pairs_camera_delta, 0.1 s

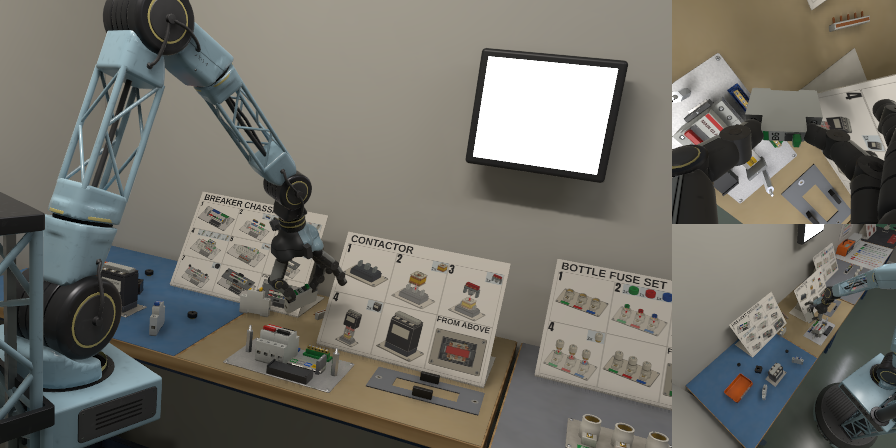R -81 152 1570, 9 85 53, 84 -35 42, 38, tips 0 -32 175, 30 95 176, 0 29 177, -30 95 176. Base. Camera 680, 11 -97 -23

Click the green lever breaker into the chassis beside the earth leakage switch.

position x=+0 y=-1 z=+0 rotation rx=+2.2 ry=+21.0 rz=+12.7 grip=-15 thumb thumb_x=+0 thumb_y=+35 thumb_z=-15 index index_x=+0 index_y=+0 index_z=+0 middle middle_x=+0 middle_y=-51 middle_z=-27 ring ring_x=+0 ring_y=+0 ring_z=+0 | base forward=+0 left=+0 turn_left=+0.0
